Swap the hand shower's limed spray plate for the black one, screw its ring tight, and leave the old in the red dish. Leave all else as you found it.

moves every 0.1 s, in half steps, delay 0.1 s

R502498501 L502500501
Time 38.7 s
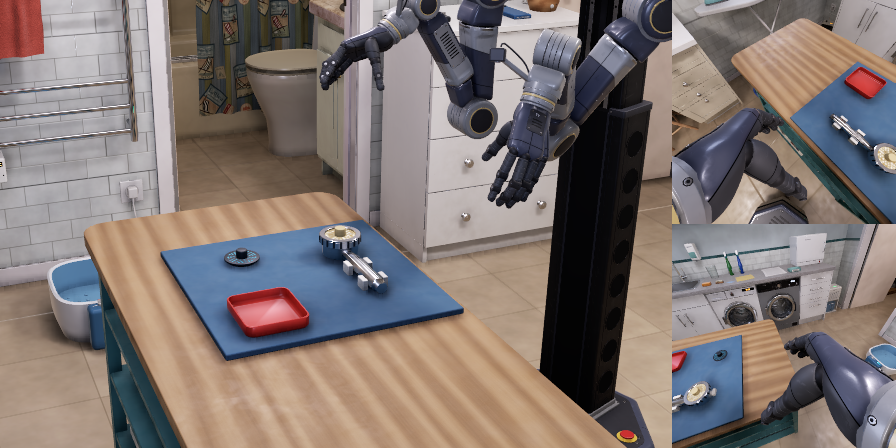C523 R509641771485575436402497520096t515488623i521606624m504606625r487607622l472604602e578671815 L568654669454585526498470595096t515512623i521394624m504394625r487393622l472396602e606656737

Lm500502500
Li498500500m500519499r500511501l500502501
Li496500500m500544485r500542494l502524507
Li495500500m502555462r502563467l506554496
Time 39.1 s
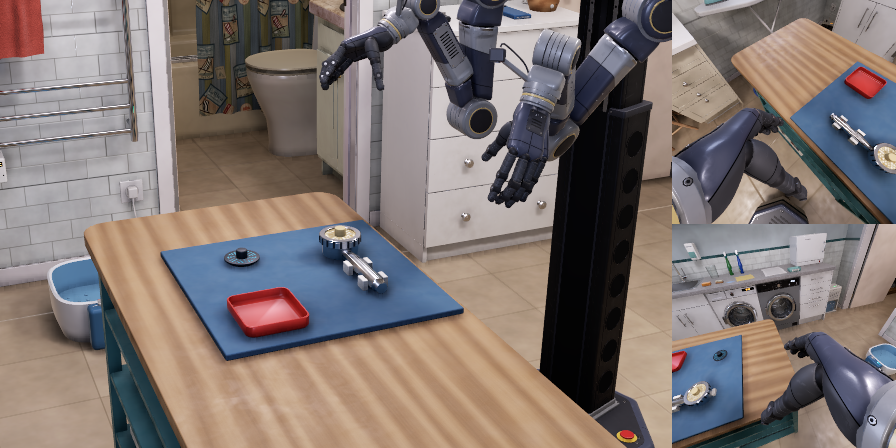C523 R509641771485575436402497520096t515488623i521606624m504606625r487607622l472604602e578671815 L567654669454585526498470595096t515512623i520394624m504407625r487401622l472398603e606656737

Lm502540456r503550448l507561468
Li498500500r502523457l505538455
Ll501511465
L503498500m500501494l500500486
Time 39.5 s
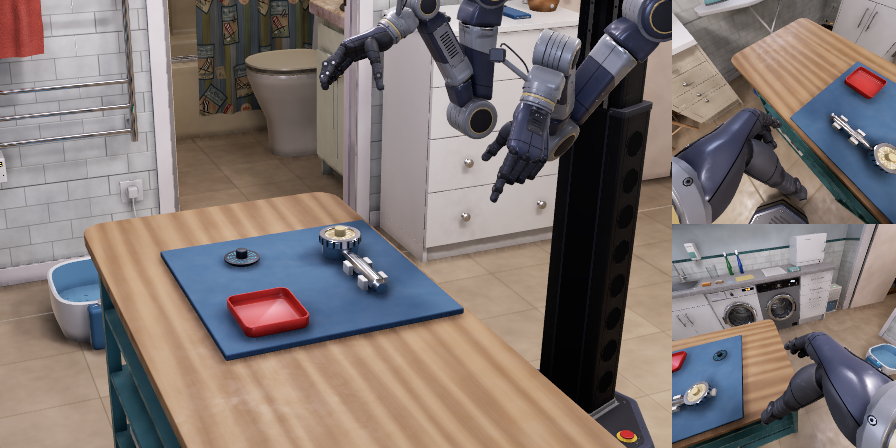C523 R509641771485575436402497520096t515488623i521606624m504606625r487607622l472604602e578671815 L567654669454585526498470595071t515512623i516395624m506456580r490460572l479463570e606656737

Lm500500495r500500498l501500497
L502496501r500500498l501500498
L498492499498500503500r500500498
L492482497497498508500r500500498e498498493
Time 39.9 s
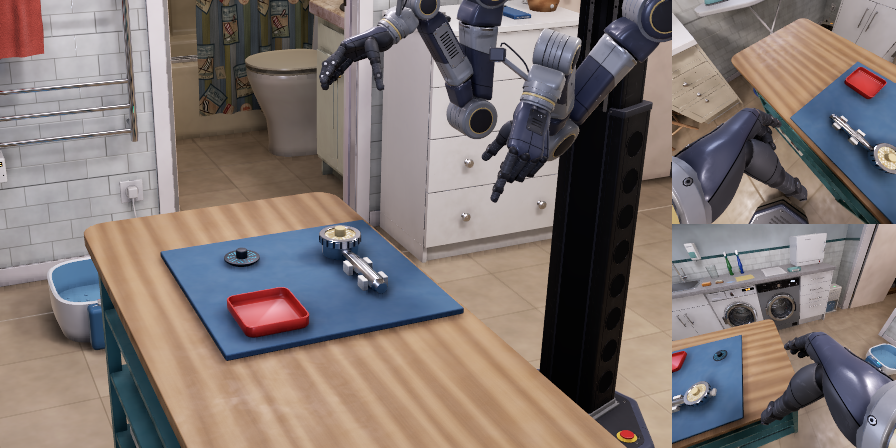C523 R509641771485575436402497520096t515488623i521606624m504606625r487607622l472604602e578671815 L567654669454585525498470596072t515512623i515395624m506456574r490461569l479462562e605655737

L486470492496496509500l500500499e495496486
L481458489493496512500e494494481
L477444488490496517500r500499499l500499499e492492477
L472432487489496522500e492490474
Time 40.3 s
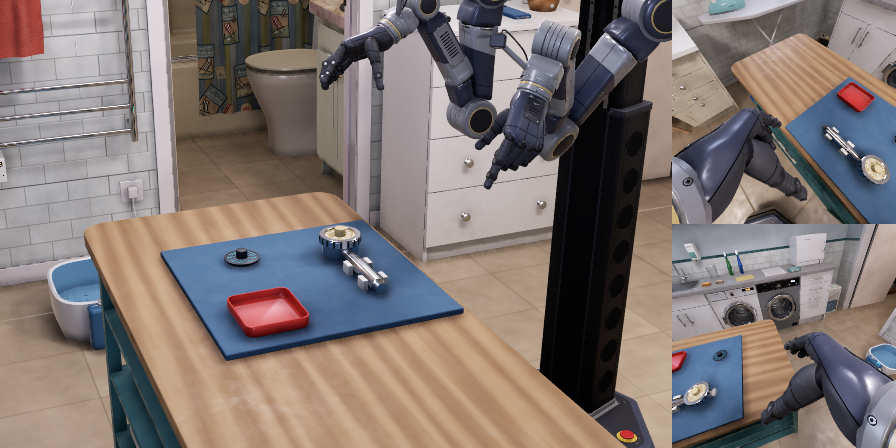C523 R509641771485575436402497520096t515488623i521606624m504606625r487607622l472604602e578671815 L563646667446582521498475597072t515512623i515395624m506456574r490461567l479462561e605655734

L469422487488496523500r500499499e492488467
L468412489487496525500e491488461
L469402492486494529500e492486457
L469394495485496531500e496484452
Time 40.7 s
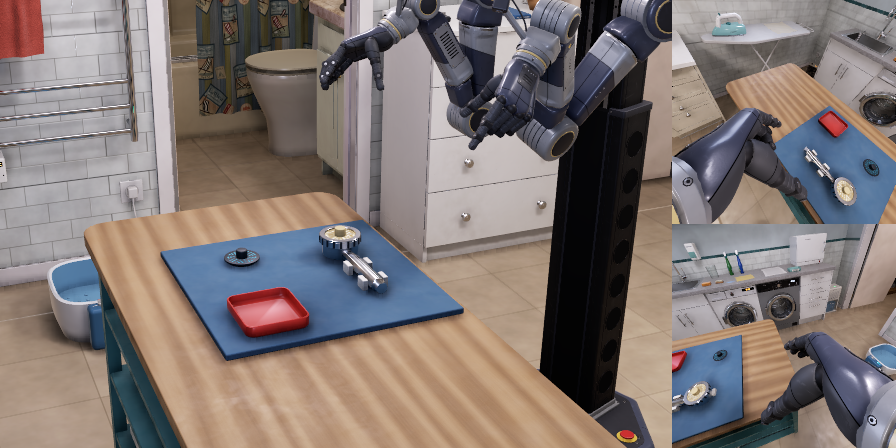C523 R509641771485575436402497520096t515488623i521606624m504606625r487607622l472604602e578671815 L555628664432573511499484599072t515512623i515394624m506456574r490460566l479461560e603652727

L472388501483498533500e498482449
L474386508483500533500e502480444
L475388517483502530500e505478439
L479392525483504530500e509476437
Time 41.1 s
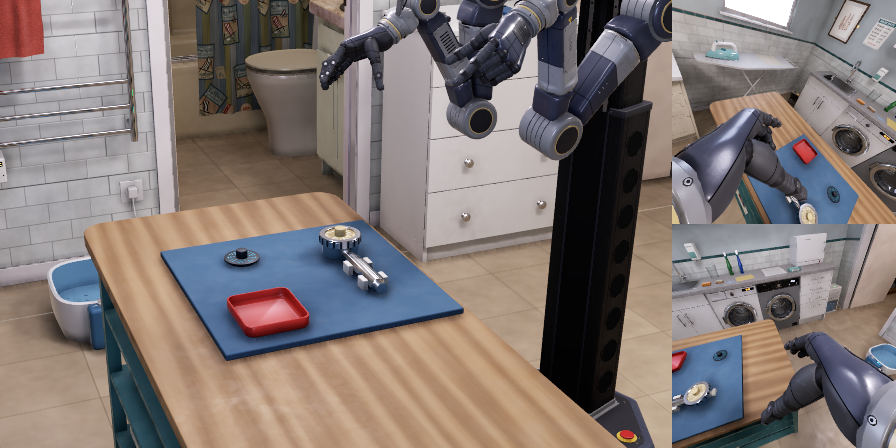C523 R509641771485575436402497520096t515488623i521606624m504606625r487607622l472604602e578671815 L548603664417556502500496600072t515512623i515394624m506456574r490460566l479461560e602648716

L481400533484506528500e516476435
L480412540485506524500e520474433
L481426546486508519500e525472432
L480442550487512515500e530468433
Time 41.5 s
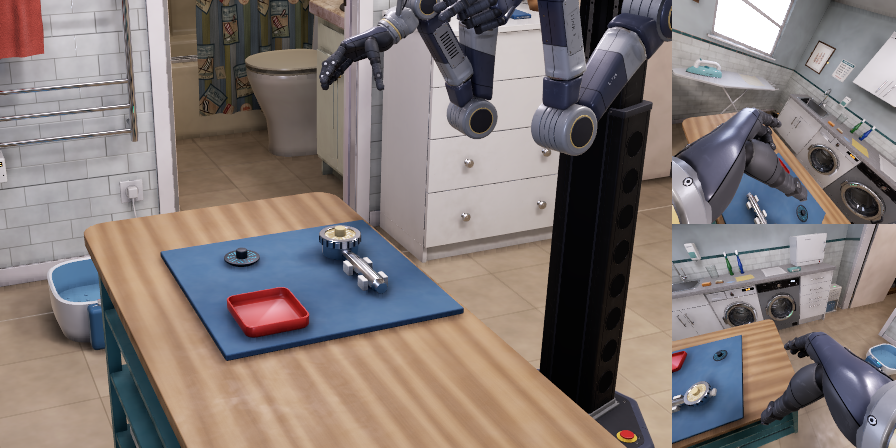C523 R509641771485575436402497520096t515488623i521606624m504606625r487607622l472604602e578671815 L543582671408539500503508600072t515512623i515394624m506456574r490460566l479461560e605642701

L482462551489512512500e537470436
L482482549491512506500e543470438
L481500546493510502500e546468442
L483520540497510498500e552468444
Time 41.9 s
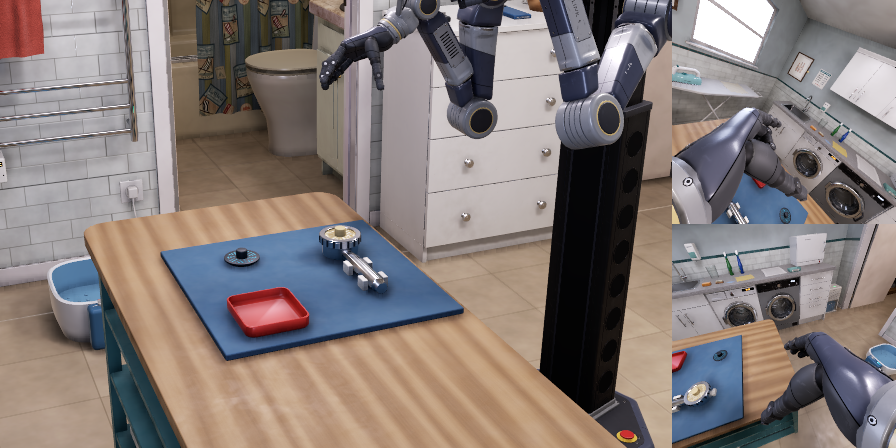C523 R509640771485575436402497520096t515488623i521606624m504606625r487607622l472604602e578671815 L538575682406533504510517598072t515512623i515394624m506456574r490460566l479461560e612635687

L486536532500508493500e551466448
L491548523501506488500e550466455
L494558515502504487500e551468461
L500564507505502486500e552468466
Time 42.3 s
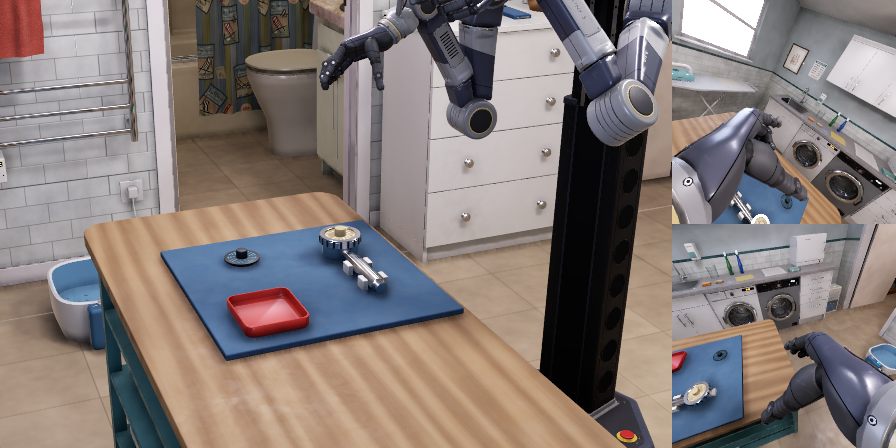C523 R509640771485575436402497520096t515488623i521606624m504606625r487607622l472604602e578671815 L535584688408539509516516597072t515512623i515394624m506456574r490460566l479461560e623628676

L504568501506500485500e549466471
L509570494509498484500e548472476
L512568491509496484500e541474481
R502500501 L514562491508494486500e537478483
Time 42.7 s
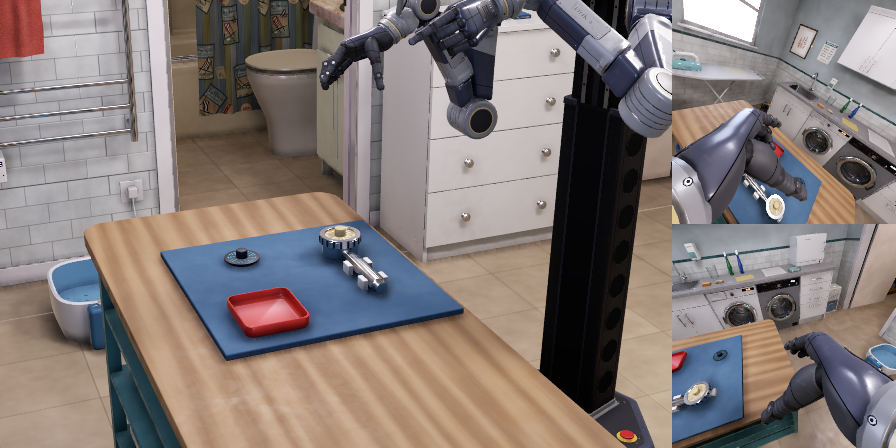C523 R509640771485575436402497520096t515488623i521606624m504606625r487607622l472604602e578671815 L535600688413548510516508598072t515512623i515394624m506456574r490460566l479461560e634621669

L516554489507494488500e532478487
L516546489507496488500e527482490
L513536492506496489500e518486493
L512526494505496494500e514490495
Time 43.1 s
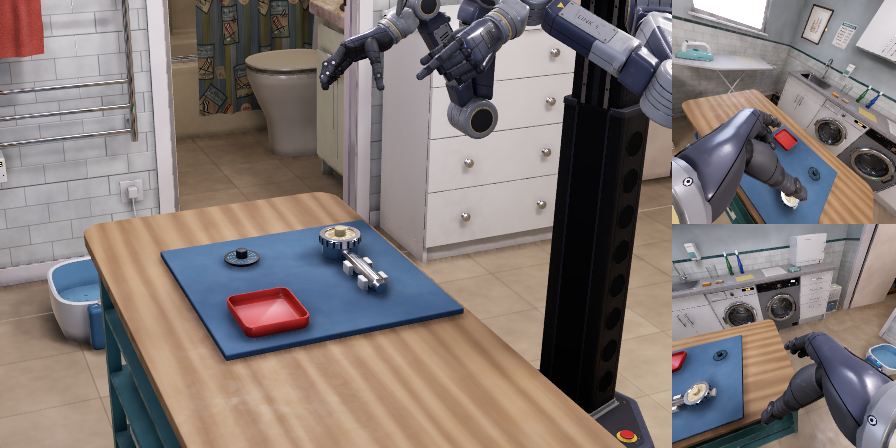C523 R509641771485575436402497520096t515488623i521606624m504606625r487607622l472604602e578671815 L539612685417556510513502599072t515512623i515394624m506456574r490460566l479461560e641617666

L508514496502498497500e510494497
Le503496500
hold
hold
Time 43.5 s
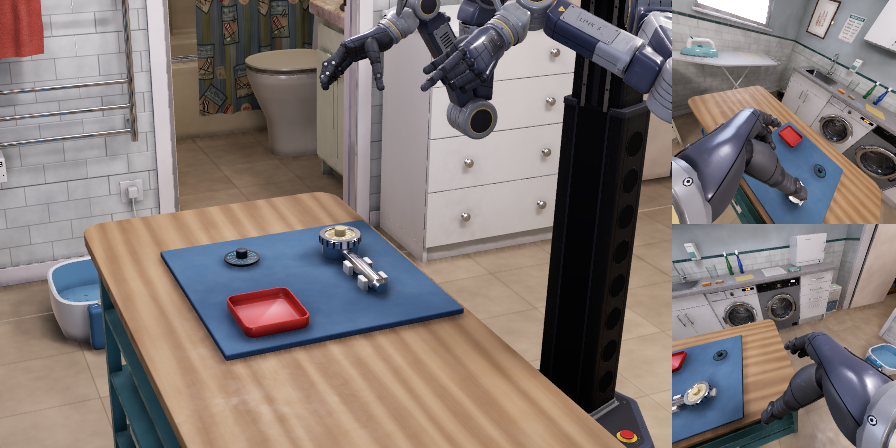C523 R509641771485575436402497520096t515488623i521606624m504606625r487607622l472604602e578671815 L540615684419557509511500599072t515512623i515394624m506456574r490460566l479461560e644615666

hold
hold
L502498504
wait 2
L503498502
R503498500
R502494494497498500500
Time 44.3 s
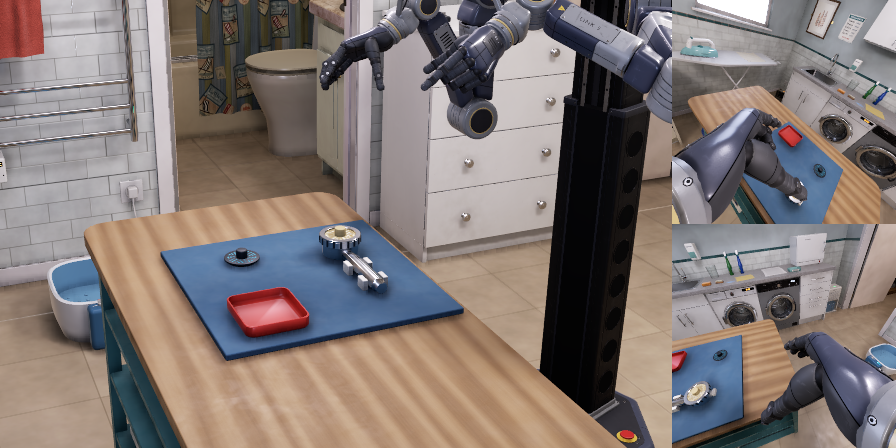C523 R509641771485575436402497520096t515488623i521606624m504606625r487607622l472604602e578671815 L540615684419557509511500599072t515512623i515394624m506456574r490460566l479461560e643615666

R502488484494494501500
R503482472492492501500
R504476461490490500500
R508470452488486499500e458494489
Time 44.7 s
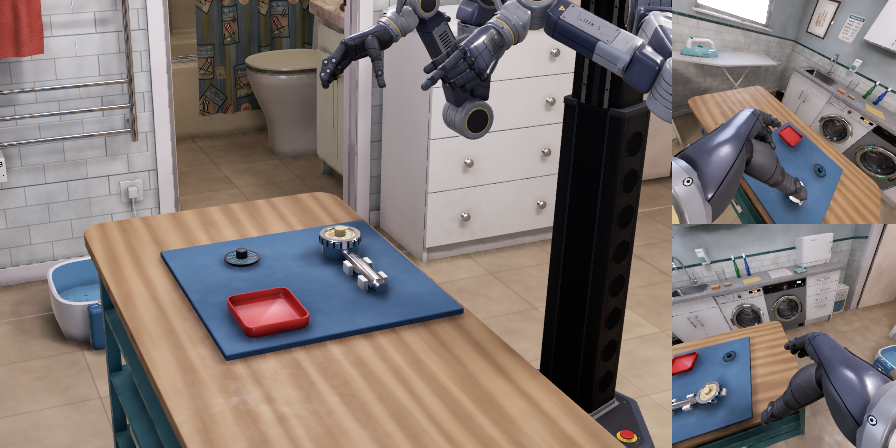C523 R509638766487572432401497516096t515488623i521606624m504606625r487607622l472604602e576671814 L540615684419557509511500599072t515512623i515394624m506456574r490460566l479461560e644615666

R512466444487482501500e452492492
R515460439487480501500e445490487
R522456437487478501500e437486484
R527454433490474500500e433480483
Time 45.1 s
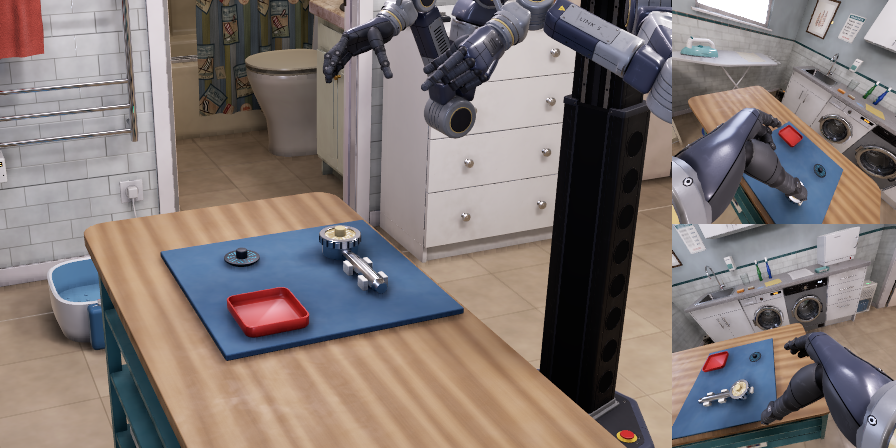C523 R512629752497566425400498502096t515488623i521606624m504606625r487607622l472604602e565669811 L540615684419557509511500599072t515512623i515394624m506456574r490460566l479461560e644615666

R533454432493472500500e427472484
R541456434496472499500e423466486
R546460437498472499500e421460486
R549466444504474498500e419452488
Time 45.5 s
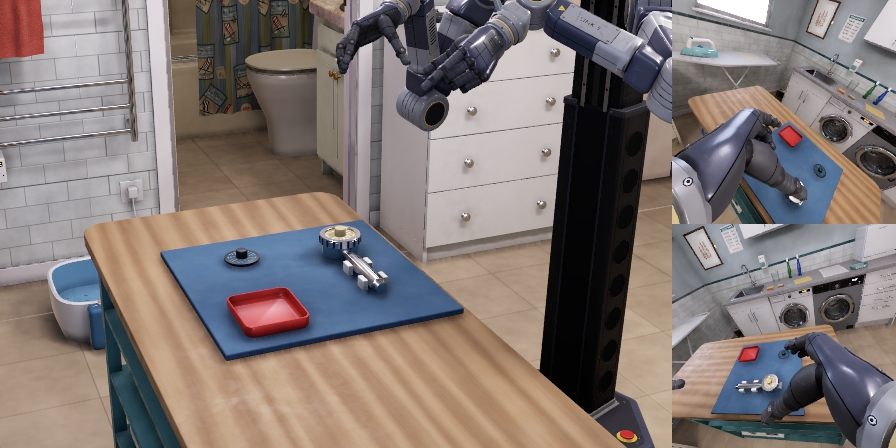C523 R520620737514562423402499481096t515488623i521606624m504606625r487607622l472604602e549664807 L540615684419557509511500599072t515512623i515394624m506456574r490460566l479461560e644615666

R550474450511476498500e418444489
R549484457516478499500e422436492
R545496466520480500500e424430496
R538506476524486501500e428424499
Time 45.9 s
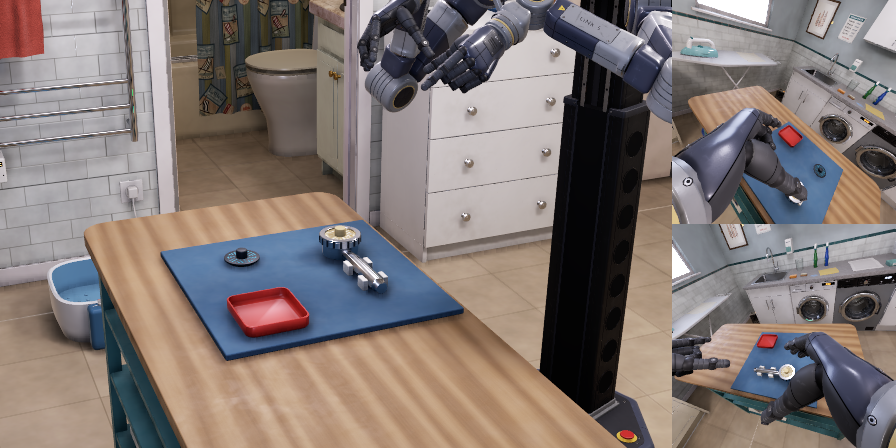C523 R531616726527569433407502464096t515488623i521606624m504606625r487607622l472604602e531651805 L540615684419557509511500599072t515512623i515394624m506456574r490460566l479461560e644615666

R531512485529492501500e433416500
R521518495530496503500e442414504
R509524504533502502500e448410506
R499526512535508503500e454404508
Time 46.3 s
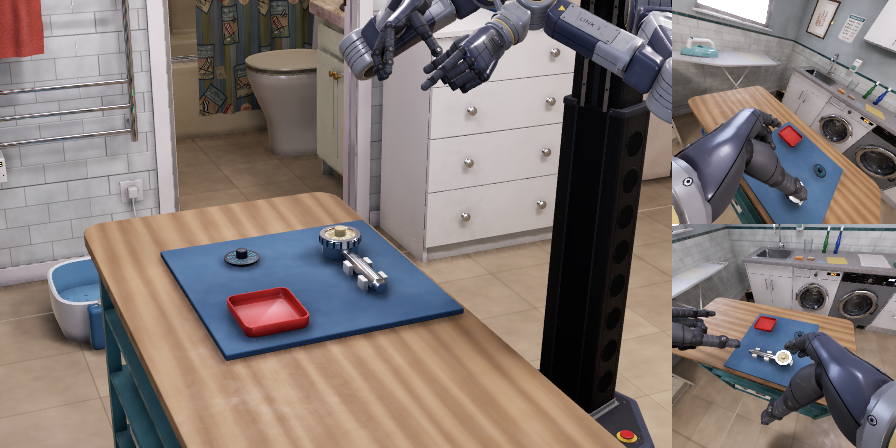C523 R537620724529582451408510461096t515488623i521606624m504606625r487607622l472604602e517633805 L540615684419557509511500599072t515512623i515394624m506456574r490460566l479461560e644615666

R487526521535514506500e463404510
R478524526534518508500e471406513
R472522531533520509500e479408512
R467516535530524510500e486412509
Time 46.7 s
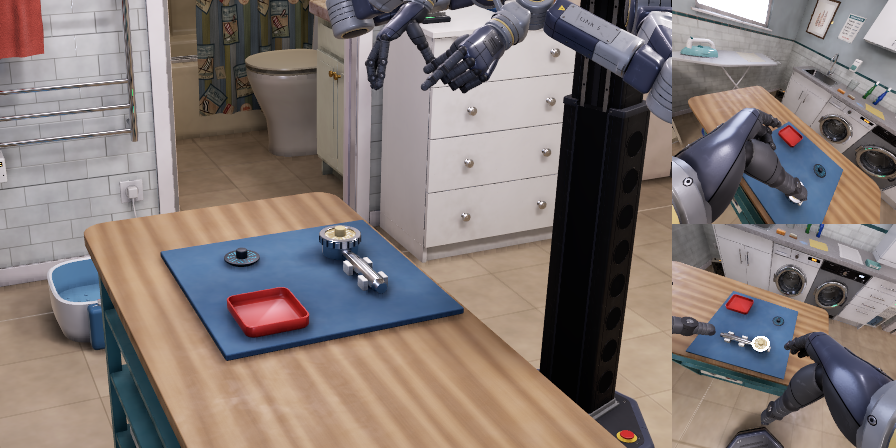C523 R533626729521594472404514475096t515488623i521606624m504606625r487607622l472604602e508612807 L540615684419557509511500599072t515512623i515394624m506456574r490460566l479461560e644615666

R463510537526526509500e493420510
R463506540523526509500e498424513
R463502540522526511500e501426513
R464498538517526510500e505440506
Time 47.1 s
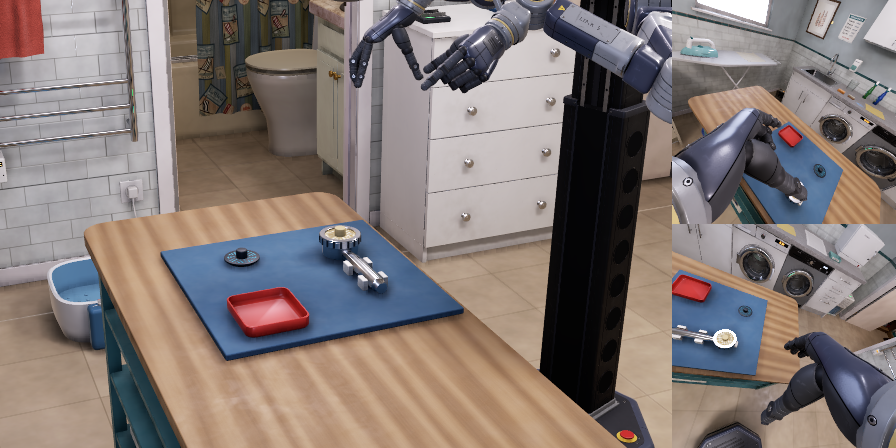C523 R524629738510599488401510497096t515488623i521606624m504606625r487607622l472604602e506594810 L540615684419557509511500599072t515512623i515394624m506456574r490460566l479461560e644615666

R469494535516522509500e506450505
R476494529512518507500e508458503
R479494525510516507500e506464505
R486494519505514506500e506472502
